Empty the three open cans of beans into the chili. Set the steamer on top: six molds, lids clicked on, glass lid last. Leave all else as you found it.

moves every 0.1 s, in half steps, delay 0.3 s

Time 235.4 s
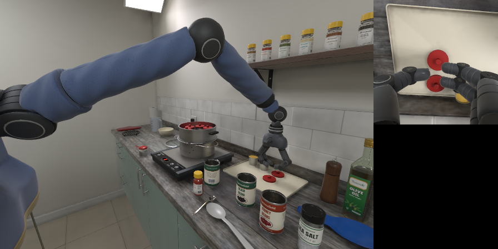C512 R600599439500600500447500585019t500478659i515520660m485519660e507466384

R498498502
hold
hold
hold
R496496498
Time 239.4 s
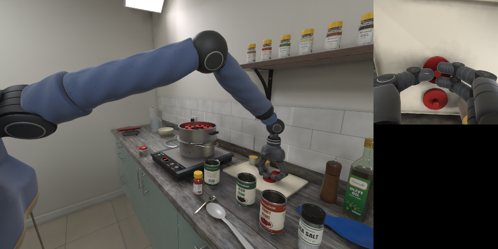C512 R599614439500600500447500585004t500485659i515512661m485511661e510474385

hold
hold
Ri500497499
R498496500
R498492500
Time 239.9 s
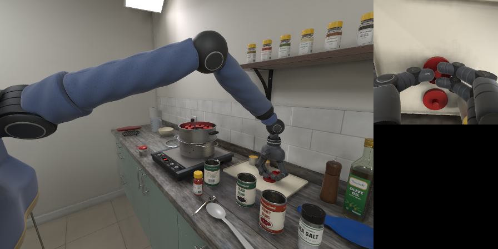C512 R599614439500600500447500585002t500486658i515512660m485510659e510474385

R498480498
R496466498500500498500
R496448500504500494500
R498432506505500492500
R503426516507500489500
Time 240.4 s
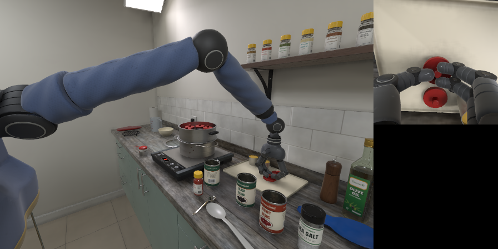C512 R599612439500600500447500585002t500486658i515511660m485510659e510474385

R507434536507500489500
R512448559505500492500
R518466581504500496500
R518480587502500498500
R518486579
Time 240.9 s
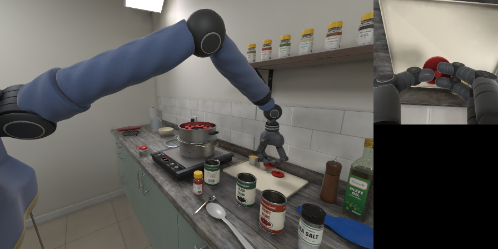C512 R601595445509599505447500585002t500486658i515511660m485510659e507464379

R512488561
R507490542
R504492524
R501494508
hold
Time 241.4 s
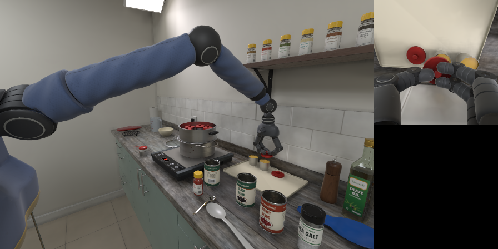C512 R606591464510599506447500585002t500486658i515511660m485510659e507468394

hold
hold
hold
hold
hold
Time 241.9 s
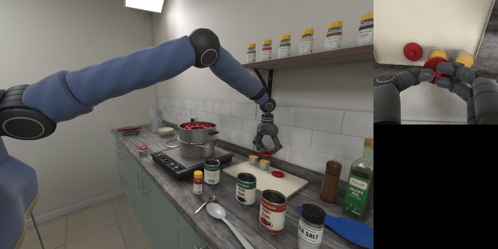C512 R606591466510599506447500585002t500486658i515511660m485510659e507469397

hold
hold
hold
hold
hold
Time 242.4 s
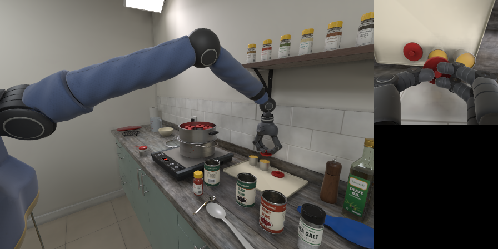C512 R606591466510599506447500584002t500486658i515511660m485510659e507469397

hold
hold
hold
hold
hold
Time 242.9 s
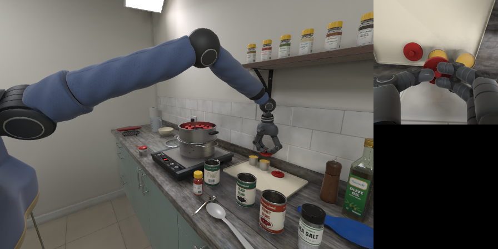C512 R606591466510599506447500585002t500486658i515511660m485510659e507469397

hold
hold
hold
hold
hold
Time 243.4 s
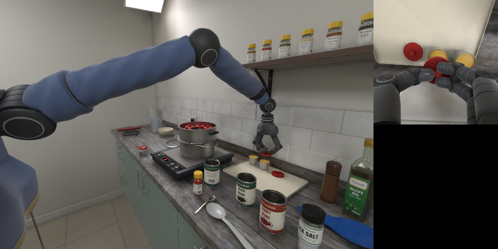C512 R606591466510599506447500585002t500486658i515511660m485510659e507469397

hold
R496506498498500502500
R494516498496500506500
R492528501493500511500
R492534501491500513500
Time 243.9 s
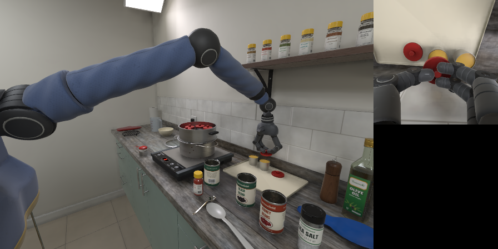C512 R606591466510599506447500585002t500486658i515511660m485510659e507469397

R492534499493500511500
R494528498494500506500
R496522496
R496520496
R498522498
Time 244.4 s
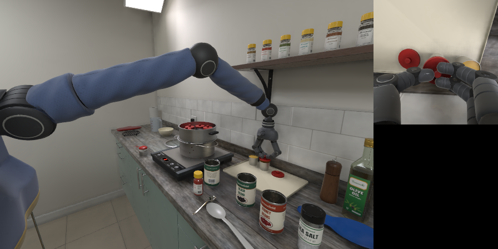C512 R605600466501600500446500584002t500486658i515511660m485510659e508477407

R498522498
R496526500
R498530500
hold
R496526500
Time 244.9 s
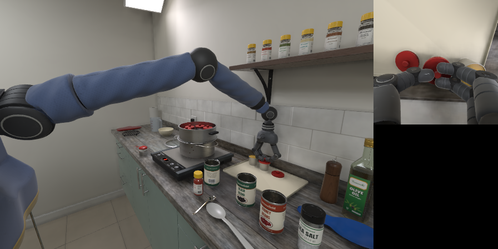C512 R605603466500600500447500585002t500486657i515511658m485510658e508481410

R496522500
R496514500
R496504500
R496492500
R494474498504500496500
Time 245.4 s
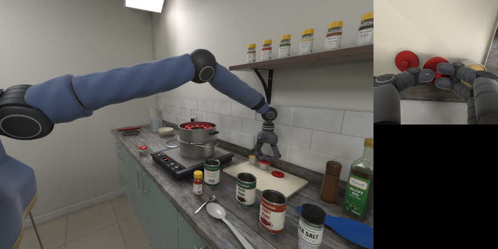C512 R605604466500600500447500585002t500486656i515511658m485510658e508482410

R494458496507500489500
R493442492511500485500
R491442493513500481500
R494448494513500481500
R496458498511500483500
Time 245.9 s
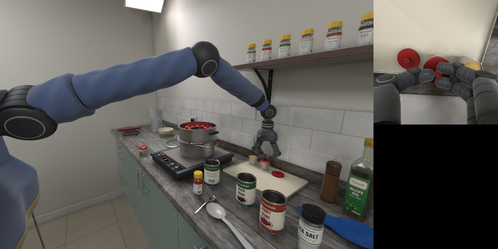C512 R605599466505600503447500585002t500486658i515511660m485510660e508476404

R498472500509500487500
R498480500507500491500
hold
hold
hold
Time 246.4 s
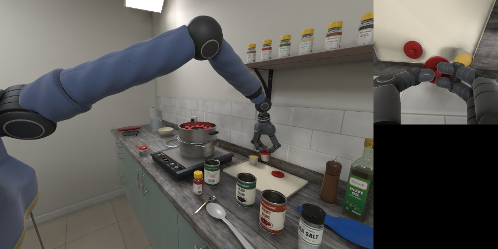C512 R604588466519597512447500584002t500486658i515511660m485510660e507464386

hold
hold
hold
hold
hold
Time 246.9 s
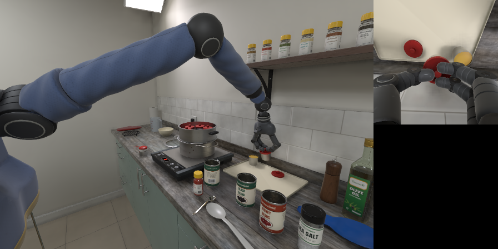C512 R604588466520597513446500584002t500486658i515511660m485510660e506464384

hold
hold
hold
hold
hold
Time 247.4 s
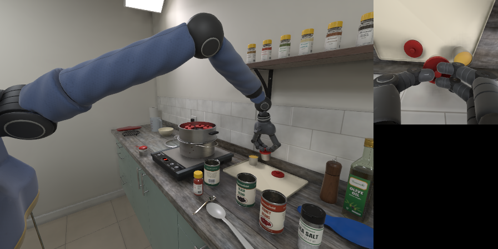C512 R604588466520597513446500584002t500486658i515511660m485510660e506464384

R486496495498500500500
R469496490498498502500
R447494484496496504500
R428494475494496506500
R408494468493494511500
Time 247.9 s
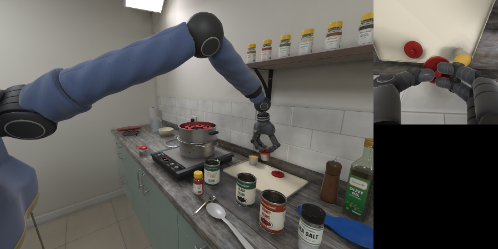C512 R603588465520597512446500584002t500486658i515511660m485510660e506463383

R397494465493494513500
R391496466491494513500
R391498466491492513500
R391496466491492515500
R395490467491494515500
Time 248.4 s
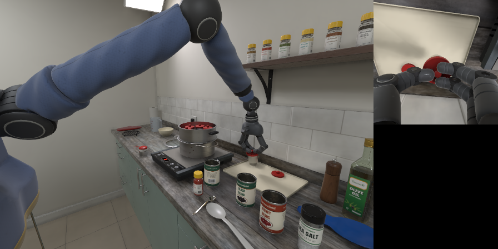C512 R581587458513599508442501582002t500486658i515511660m485510660e503455374

R410472474493494513500
R427452485495492508500
R448428496494492506500
R464406507496494504500
R477392514498494504500
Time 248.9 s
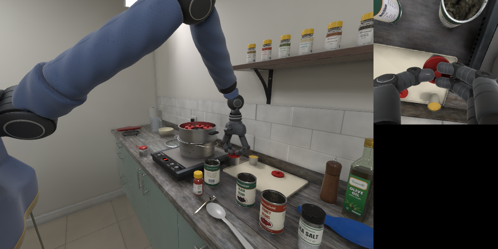C512 R555584450503600502437500578002t500486658i515511660m485510660e498446365

R483386519500492502500
R485386519500492502500
R479392522500494502500
R468410530500494502500
R455430541500492500500
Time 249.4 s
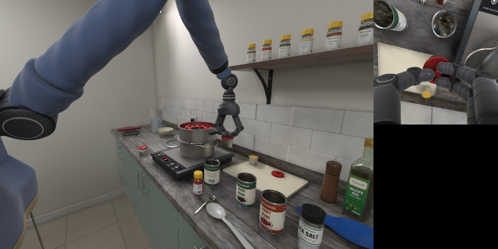C512 R547559453501600500432501573002t500486658i515511660m485510660e488432364

R438456553498492500500
R422476564498494500500e506506534
R413490570500494502500e526528528
R411496570500492502500
R414500566500492502500
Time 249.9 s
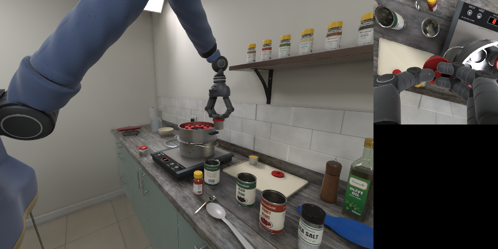C512 R536541463501600499428501569002t500486658i515511660m485510660e480422367

R416508564500494500500
R430522553502496500500
R447538540502496502500
R469554522
R485564511
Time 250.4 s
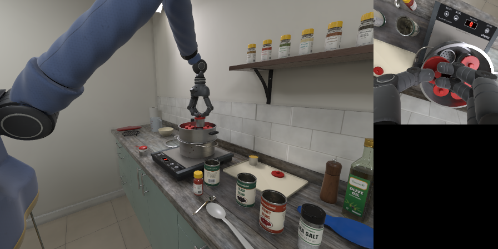C512 R514542481501600499424501565002t500486658i515511660m485510660e483424376

R492562501
R496550498
R498534496
R498522496
R498514496
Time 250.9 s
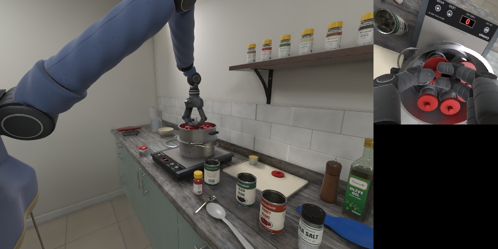C512 R508558486500600499423500564002t500486658i515511660m485510660e489432382

R500508498
hold
hold
hold
hold
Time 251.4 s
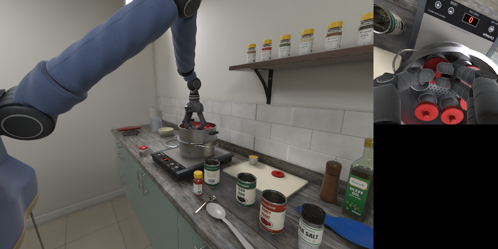C512 R508563486500600500423500564002t500486658i515511659m485510659e492436382

hold
hold
hold
R498500498t500503499
Rt500499500i500501500m500502500
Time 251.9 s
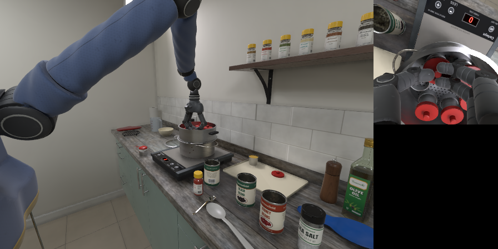C512 R508563486500600500423500564002t500486658i515511659m485510659e492436382

R498498498t500495501i500506501m500507501
Rt500493501i500508501m500510501
Rt500493501i500509501m500509501
Ri500507501m500507501
Rt500496501i500506501m500505501
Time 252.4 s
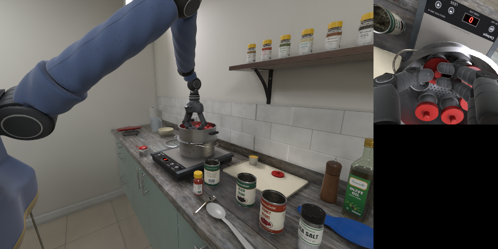C512 R508563486500600500423500564007t500484658i515513659m485513659e492436382

Rm500504501
hold
hold
R498498498i500503501m500502501
Rt500502500i500499500m500499500
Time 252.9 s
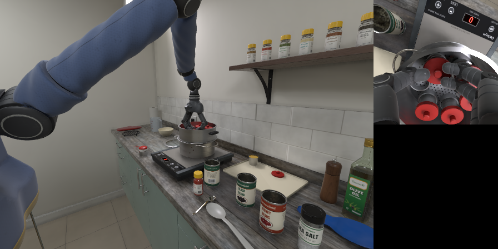C512 R508563486500600500423500564021t500478658i515521660m485521660e492436382

R498492498t500505499i500497499m500497499
R498476496t500505498i500496499m500496499
R505460492
R523448478t500497501i500500501m500500501
R543452459500504500500
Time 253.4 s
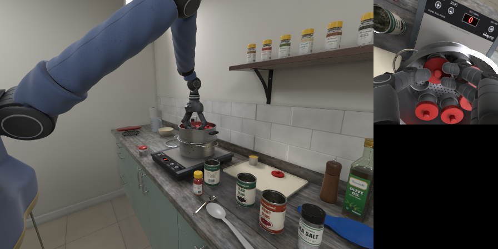C512 R508562486500600500423500564017t500481658i515520659m485520660e492436382

R568466439500506500500
R587484426500508500500t500499501
R599496419500508500500
R600506415500508500500
R594516417498508498500
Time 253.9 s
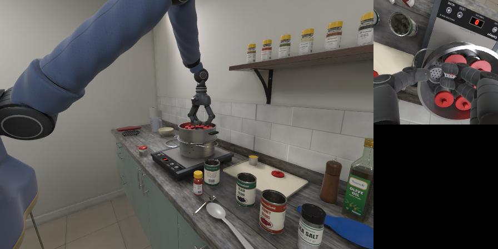C512 R519552476500600500425500566018t500479658i515519660m485519660e488431375

R585532422498508498500
R567558429500508498500
R554582436500508498500
R542602441500508498500
R541608449500508498500
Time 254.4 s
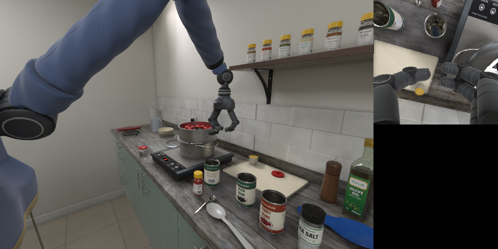C512 R545558455499600500430499571018t500479659i515519660m485519660e489432364

R547598461500508498500
R564580475500508498500
R588560492498510498500
R605542509498510498500
R618528520500508496500
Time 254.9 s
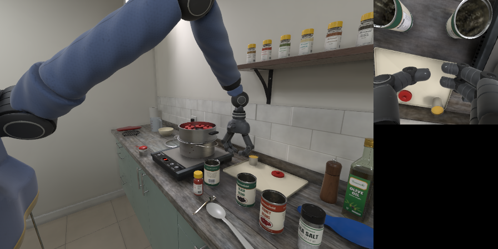C512 R558584441499600500435499576018t500479659i515519660m485519660e497446360

R626520525500508496500
R628518527500508496500
R624518525500508498500
R616516526500508496500
R598514521500506496500
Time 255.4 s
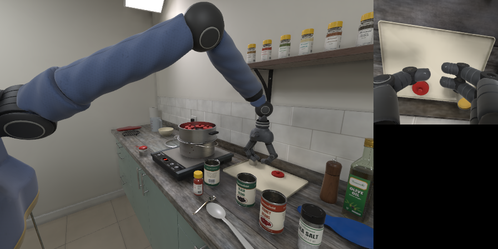C512 R589594444499600500442500581018t500479659i515519660m485519660e505460377

R567508515500504496500
R539502509
R514496503
hold
hold
